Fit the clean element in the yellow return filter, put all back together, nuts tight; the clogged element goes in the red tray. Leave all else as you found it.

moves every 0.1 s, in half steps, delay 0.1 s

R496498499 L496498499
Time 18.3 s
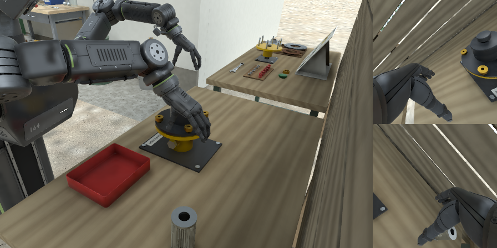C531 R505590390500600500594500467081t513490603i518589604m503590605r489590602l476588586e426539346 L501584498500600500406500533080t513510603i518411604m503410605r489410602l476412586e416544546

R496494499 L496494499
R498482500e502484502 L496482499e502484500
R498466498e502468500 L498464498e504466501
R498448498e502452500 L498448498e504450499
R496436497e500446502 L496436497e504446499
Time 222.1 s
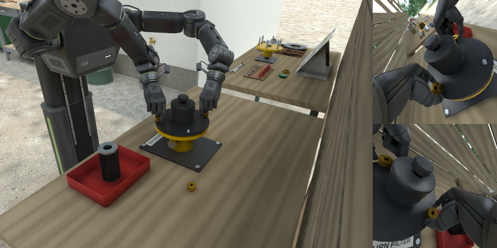C531 R481610442500600500544500410016t513520604i513559605m505538553r492535547l482535543e435516417 L520611453501600502538498593014t511478604i512439605m505462553r492466548l482466543e508549543

R496500501502396499500t500498500m500500502r500500501l500500501e426554392 L493496501496398501500t500502500m500500501l500500501e488426489
R496498501502394499500t500498500m500500505r500499503l500499503e415574386 L493496504497398500500i500501500e495480491
R497500500502390499500m500498506r500501504e411574400 L496496501497390500500t500503500m500501504r500501502l501500503e504520486
R497500497502380499500i499500500m500499505r500499505l501498503e415568420 L500496497496378498500t501502500i500501500m500501504r500501504
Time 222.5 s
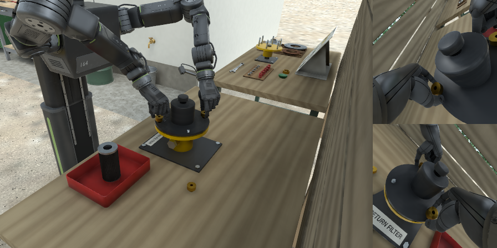C531 R481610442499600500593501464018t512518604i513561605m505537555r492534548l482534544e423523399 L520611453499600502465498594017t512480604i512439605m505462554r492465549l481467544e506536543

R496500498502370499500t500502500i499499500m500500505r500499506l501499505e433534450 L503496497497370497500t501498500i501500500m500501508r500501506l501501505
R497498500503380497500t500506500i499496500r500499504 L502494499497380497500i500501500r500500505
R502496499503400495500i501500500e491474505 L500496500497398497500t501492499i501506499m500500503r500500502l500500502e487500424
R506494500503420495500t500501500i501498500m500500501e495512494 L500498503500416497500t500499500i499500500m500500501r500500501l500500501
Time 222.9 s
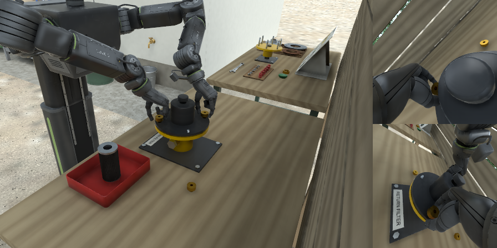C531 R480611442497600499594503535018t512520605i512562605m505537561r492533555l482533549e412529389 L520611453499600501412499548016t512480604i513439605m505464561r492467554l482467549e506539535

R504494502502434496500t500503499i501493499l500500499e489562475 L497498503500430497500t500501500i500504500
R500498503500474497500t501510497i501486497m500500497r500500498l500500498 L497498500502474499500t501496500
R497500500502522499500t501516495i502483495e497502497 L499498498500524500500t501489498i501509498m500500498r500499498l500499499e502494511
R497500503500560500500r500500497l501500498e496498498 L500500503500562500500t502483496i502515496m500500497r500500497l501500498
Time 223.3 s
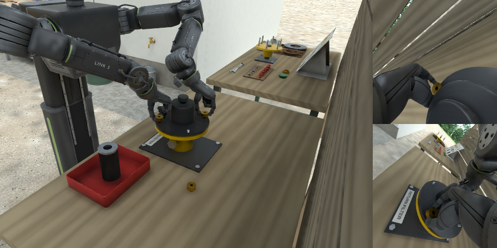C531 R481610442499600500574501567013t513523604i513559605m505537561r492534555l482533549e410533388 L520610453500600500400500509014t512479604i513441605m505464562r492467555l482468550e504539526

R495500504500588500500i502483495m500500497l501500498 L500498506500590500500l501500498
R497498503500612500500r500500498 L498498504500610500500t501486496i502512497m500500497r500500498l501500498
R500496500499624496500t503512497i502484496m500500497r500500498l500500498 L497498503500622500500t500485495i502514496r500500498l500500498e510500573
R502496499500626494500m500500497r500500498l500500498 L497500503500622500500m500500497r500500498l500500498
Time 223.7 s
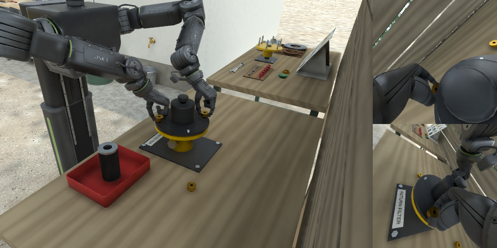C531 R480611442498600500595502530010t511525603i512559605m505537557r492533552l483533547e410535387 L520611453500600501415499552011t514477604i513443605m505464559r492466552l483467548e506538536

R500496500499620493500e574506540 L497500503498618501500r500500498l500500498
R498498501499614496500t501513496i503483495m500500498r500500498l500501498e588470562 L500498500498612501500t499487496m500500497r500500498
R498498501499608498500e593440584 L502496499497608500500e508568522
R498498501497610500500e592424603 L502496499496610501500t501488496i503516495r500499498l500499498e512606511
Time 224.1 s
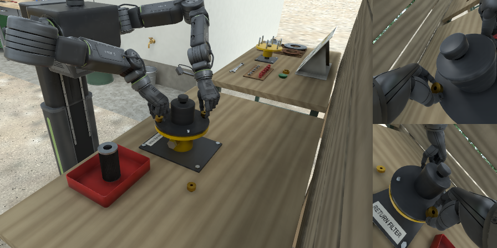C531 R481611442500600501591501460011t514524604i513558605m505537554r492533550l482533545e420537392 L520611453500600502469498595010t512475604i512441605m505464555r492466550l482467545e507538544

R498498501497620500500i501484496m500501499r500501499l500501499e589416624 L500498500496620501500t501486496i502515496m500499499
R499498498497632500500e580418642 L498498501497632503500
R497496497497640500500e567428648 L497498503497640503500e490558406
R497496500497608500500t501509498i501491498e545444625 L496498501495610504500t499492498i501509498e488526410
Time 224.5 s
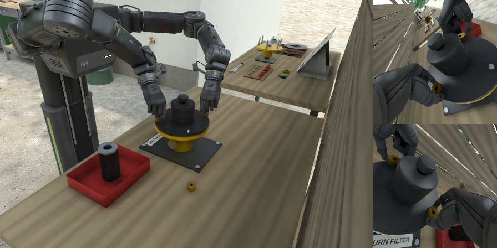C531 R481611442500600501553501415011t513524604i514558605m505537553r492534548l482534544e435524411 L520611453501600502527498596011t513477604i513443605m505463554r492466548l482466544e508554542

R497496500499524498500t499503500i500499500e512452572 L496498498495526504500t499500500i501503500
R497496500500442500500t500501500i501502500 L496498498498442501500t500502500i501501500
R494498500500388500500t501500500i500503500e459494435 L496498501502390499500t500502500i501499500
R494498500500374500500t500500499i500503500e446522391 L494496500500374500500t500503500i500499500
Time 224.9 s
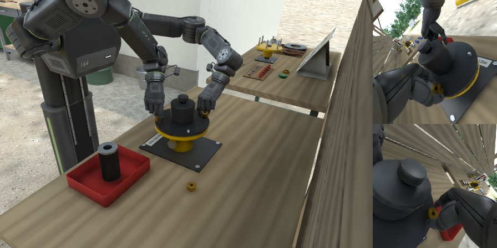C531 R481610442500600500517500401014t513521605i514557605m505538553r492534548l482535543e439514426 L521611453500600500561499579013t513477604i513441605m505463553r492466548l482466543e508555537

R496500501500378500500t500499499 L496496498497380500500
R497500500502388499500i500501500e434540390 L495496497496390501500i500500499
R497500503502394499500e426558387 L493498501496398501500e489426491
R497498503502396499500t500499500i500499500m500499501r500499501l500499501e415578383 L493498501497398503500t500502500m500501504r500500502l500500501e495464485
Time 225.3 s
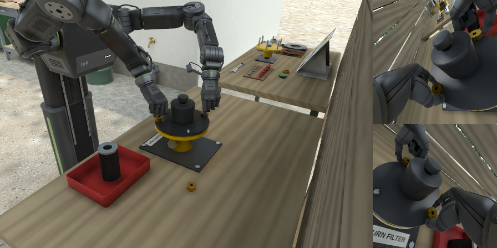C531 R481610442499600500577500436017t513520604i514560605m505538553r492534548l482535543e430517410 L521611453501600502495498600016t513480604i513440605m505463553r492466548l482466543e507542545

R497498500500394497500t499498501i499500500m500499504r500500502l500500502e414578397 L496496498497394500500m500500505r499499504l500501504
R497498497500384497500m500499506r500501504l500499503e413572414 L500496497499384498500t500502500i500500501m500500505r499500504l500501504
R496498498502376499500r500501504e429536445 L502494499497378497500i500501501m500500503
R496498498503388497500m500500503r500500503 L500496500497388497500
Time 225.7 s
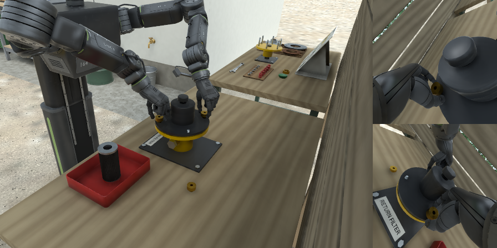C531 R481611442498600500600502493018t513518604i513561605m505537557r492534550l482534545e417529392 L520611453499600502438498578018t513482604i513438605m505463558r491465551l482467546e506537541

R500496500503406495500l500500501 L500496500497406497500m500500502r500500501l500500501e489504433
R503494500503420495500l500500501e501476510 L498498501500420497500m500500502r500500502l500500501e485498434
R506494500500432494500t500505500i500499500m500500503r499500502l501499504 L500498503502428499500t500497500i500504500m500500503r500501503l501500503e481488432
R503494500502444496500t500506500 L497498503502442499500t500496500i500505500e478478437
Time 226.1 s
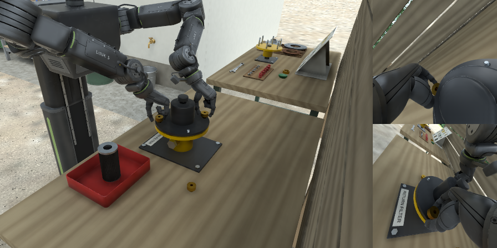C531 R480611442498600500586502551019t512518605i513562605m505536559r492534553l482533547e412526391 L520611453500600500405500530018t513482604i513439606m505464561r491466553l482467548e505537531

R498496501503456497500r500500502 L497498500500456500500t500496500i500506500e478474450
Rt500502499i500496499 Lt500496500i500501499
Rt501507498i501491498m500500499r500500499l500501499 L498498501500488500500t500496499i500507498l500500499
R497500505500496500500t501510497i502487497m500500497r500500497l500500498 Lt502491498i501513497m500500498r500500498l500500498
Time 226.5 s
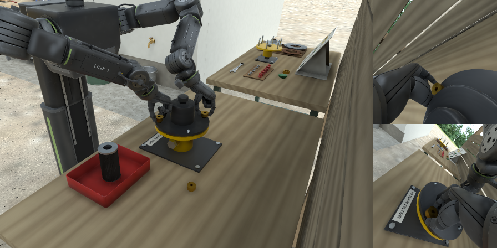C531 R481610441500600501569499573014t513522605i513561605m505536562r492534555l483532550e410534387 L520611453500600500400500502014t512479604i513441606m505464563r491467555l482467550e502533522

Rt501510497i501489498 Lt503485496i503518495m500500497
R497498503t501511497m500500497l501500498 Lt502484495r500500497l501500498
Ri501490498m500500497r500500498l501500498 Lt502483495i502517495m500500497l501500498
Rt502512497i502489497r500500498 L496498501500502500500i502518494r500500498
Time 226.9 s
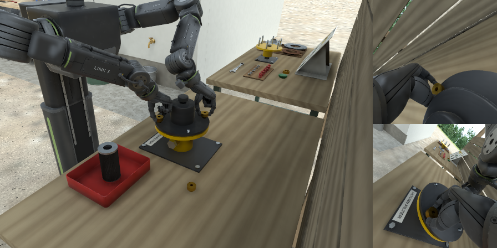C531 R481610442500600501567499574012t512523604i513558605m505536559r492534553l482533548e410535387 L520611453500600500400500500012t513478604i514444605m505464560r491467553l482467548e501533522

R498500501497520500500t503519494i503482495m500500497r500500498l500500498e504492505 L496498501500522500500t502476491i503525490m500500497r500500498l500500498
R497500503498548501500t503520493i503480494r500500498l500500498e501478507 L497498503500548500500t503475490i505526489r500500498l500500498
R495500504498572501500t503521493m500500498r500500498e496496498 L498498501500572500500t503475491i502527489m500500497r500500498
R495500504500584500500t504522493i502479493m500500498r500500498l500501498e494528490 L497498500500586500500t506476491r500500498l500499498
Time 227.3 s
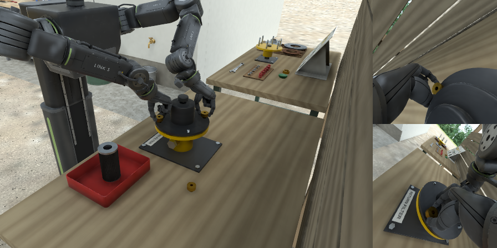C531 R481610442500600500572500570011t512524604i514558605m505536556r492534551l483533546e410533387 L520611453500600500400500506010t511477604i518444606m505464557r492467551l482467546e502533524

R498498501500592497500t506523491i502476491m500501498r500501498 L497498503500592500500t505475491m500500498r500499498
R500498500500596497500t508524490i503474490 L497498503499594498500m500499498e512502563
R500498500500598497500m500501499l500501499 L496498501498594501500e512512560
R499498498500598497500i504475491r499501499e550518521 L496498501500594500500e512520553
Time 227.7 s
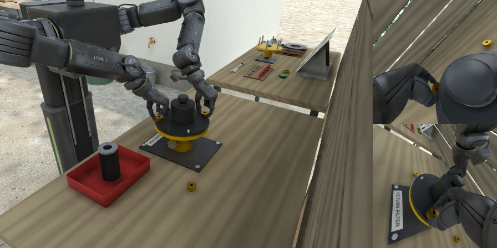C531 R481610442499600500598501522011t510525604i512558605m505537553r492535548l482534544e410538386 L520611453500600501419500559011t516477604i513443606m505463554r492466549l482466544e504532535

R499498498500584497500e553502528 L494498500498584501500t498477491m500499499r500499499l500499499
R497498500500564497500 L497498500497564500500t497479492i504527489
R498498504499546498500e539490524 L498498501497546500500t496481493i503524491
R500498506500536500500e534484524 L500498503500536500500t495482494i503522492r500499499
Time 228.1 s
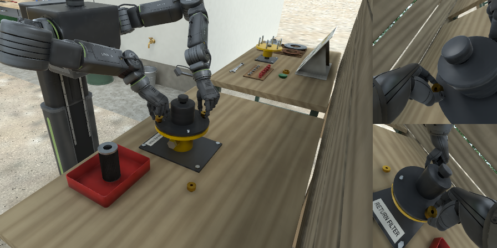C531 R481610441501600501596500472010t510525604i512556605m505538553r491535547l482534543e417540389 L520611453500600501457499590010t518476604i513444606m505462553r492465548l482465543e506535542

R498498504498534501500t510524490i504477491r500501499l500501499e533476527 L500498503500532500500t494482494i504521492
R498498504498532501500e532474528 L498498501500532500500t494483494i504520492
R498498501500494500500t513524490e493508492 L497498503500494500500t493483494
Re484514485 Li503520493e498494491
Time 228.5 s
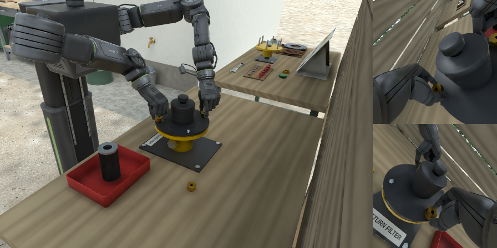C531 R481610441501600500588499453009t507525603i512556605m505538553r491536547l482535542e422537394 L520611453500600501476499597011t518477604i513444605m505462553r492464547l482465543e506536543

hold
Rt514526490i504479492
hold
Rt509517495i502486496 L498500504500498500500t496489497i503514496
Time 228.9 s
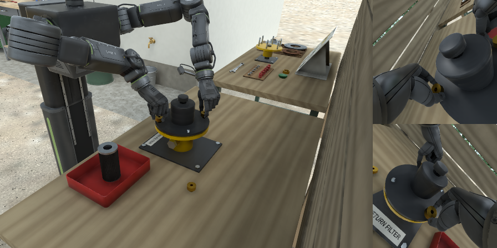C531 R481610441501600500592499460010t509525603i513556605m505538553r491536547l482535542e420538392 L520611453500600501469499595011t516477604i512444605m505462553r492464547l482465543e506535543

Rt501504499i499496499 L500500506497488500500t499497499i501503499e503512503
R501496507t499499500i499501500 L501502507497482500500t500501500i500499500e505522506
Rt500499500i499501500 Lt500501500i500499500
R498494504t501499500i499502500 Lt500502500i500499500
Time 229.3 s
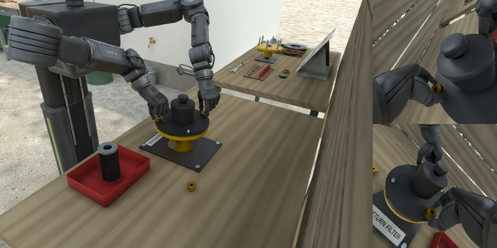C531 R481610441501600500592499460012t508523604i513557605m505538553r491536547l482535542e420538392 L520611453500600500464500593013t516478604i513442606m505462553r492464547l482465543e506536544

R497484500t501499500i499502500 Lt500503500i500499500
R493470495500496500500t502493500i500506500m500499502r500500501l500499501 Lt500504500i500497500
R487460482500488500500t503492500m500500505r500498505l500498504
R478460466500476500500t503495500i500502500m500500505r500499504l500499503 L496498501500488500500
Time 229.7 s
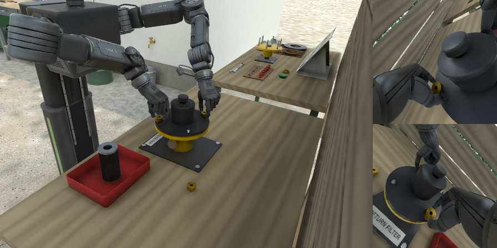C531 R481608441501600500592499460017t508520604i512561605m505537553r491536547l482535542e419537391 L520611453500600500461500592017t516480604i513440606m505462553r492464547l482465543e507538544

R468466448500466500500t503499500m500500505r500499506l501499505 L496498501502452499500t499501500m500501504r500502502l500501503
R461474436498458501500m500500504r500499504 L496498498502416499500t498501500m500500505r500501505
R457478429498456501500m500499504r500499504l500500502e382496461 L499498498499392498500t497501500m500500505r500501505l500501502
R458482430498456501500r500500502l500500501e389498472 L499496498499384498500m500501504l500500501e492504430
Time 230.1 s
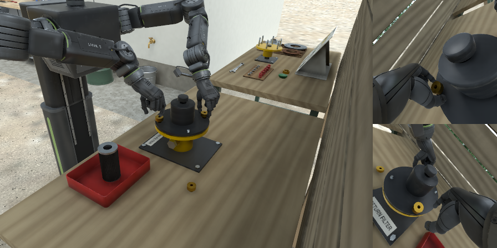C531 R477603435501600500596500474022t512515604i512563605m505537559r491534552l482534547e405535385 L520611454500600501448499585019t516482604i513438606m505463555r492466548l482466544e507538542

R466484445500464500500r500500501l500500501 L500496500499382498500m500501503l500500501e484494411
R476488460500472500500 L498498501500388497500t499497500i500506499m500501504r500500504l501501504e475478403
R486492478 L498498501500412497500t499496500l501501504e471472411
Rl500500501 L498498501500442497500i500506500e475474434
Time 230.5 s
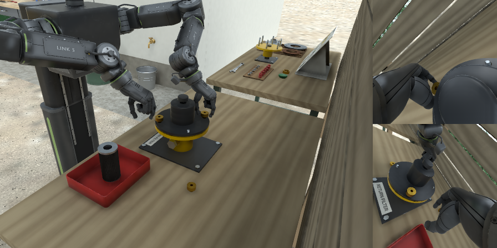C531 R470600423500600500600500499022t512515604i512563605m505536562r492534555l482533549e388535381 L520611453499600500403499526018t513482604i513439606m506463560r492466553l482467547e505537530

L498498504502470499500t500497500i500499500
Lt500497500i500499500
L498498504t502494499i501509498r500500499
Lt502484496i503519495m500500498r500500497l500500498
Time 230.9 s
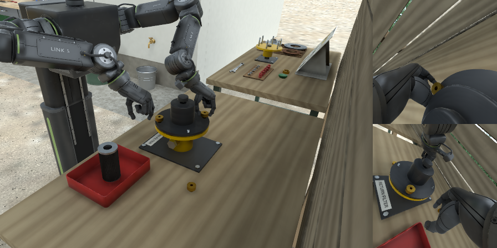C531 R470599422500600500600500502022t512515604i512563605m505536562r492534555l482533550e386535381 L520611453500600500400500501014t512479604i513440605m506464562r492466556l482467550e502533522

Lt503476491i504527490m500500497
Lt503476491l501500498
Lt503475491i503526490m500500497r500500498l501500498
R498500501 Lr500500498
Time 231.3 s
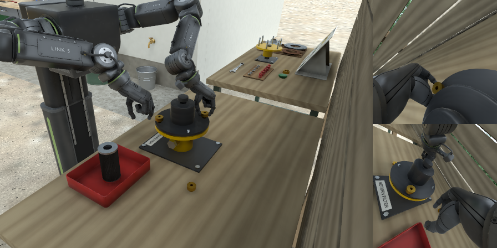C531 R470599422500600500600500502022t512515604i512563605m505536562r492534555l482533550e386535381 L520611454500600500400500500010t513477604i515444605m506464560r492466553l482467548e502533522

R498502501 Lm500500497r500500498l500500498
Lt503475490r500500498l500500498
Rl501499500
Lm500500498r500500498l500500498
hold
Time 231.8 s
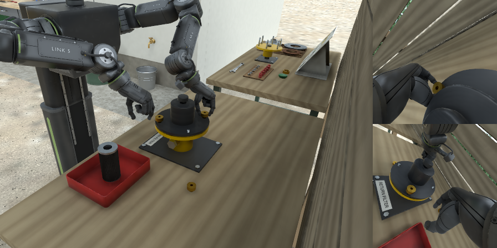C531 R470599422500600500600500502022t512515604i512563605m505536562r492534555l482533550e386535381 L520611454501600500400501500010t513477604i514444606m506464556r492466550l483467545e501533522

hold
L499498498500508500500m500499498r499499498l500499499
L499498498500528500500
L499498498498550501500
L499498498498564501500e512494548
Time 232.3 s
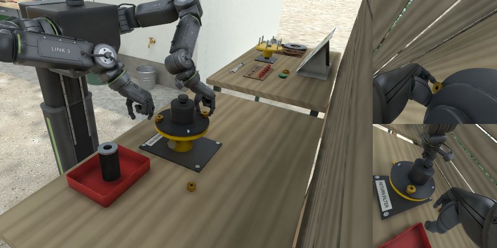C531 R470599422500600500600500502022t512515604i512563605m505536562r492534555l482532550e386535381 L520611454501600501400501502010t513477604i514444606m506463554r492466548l482466544e502533523

L496498498498570501500
L497498500500572500500t500480493i502522491r500499499l500499500
L498498501500572500500t500478492i503524490e509496550
L497498503500572500500t498479492i504523491r500499499e511508549
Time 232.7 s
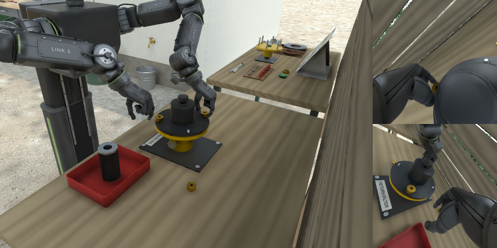C531 R470599422500600500600500502022t512515604i512563605m505536562r492534555l482532550e386535381 L520611453500600500409500542010t516476604i512444605m506462553r491465547l482466543e504532531

L497498503497572500500e513522552
L496498501498572501500t494479492i504524490r500499500
L496498501498566501500t493478491i505526489
L496498501498552501500
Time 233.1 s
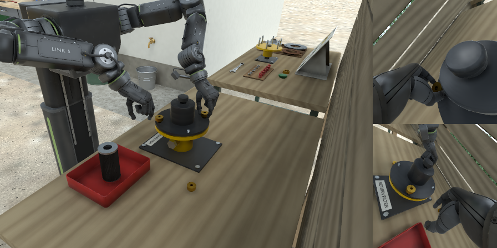C531 R470599422500600500600500502022t512515604i512563605m505536562r492534555l482532550e386535380 L521611453500600500435500576010t520475604i515443606m506462553r491464547l482465543e506534539

L501498504499538498500e504514517
L504498507500528500500
L508498509500524500500e505518515
L501500504500498500500e500500497
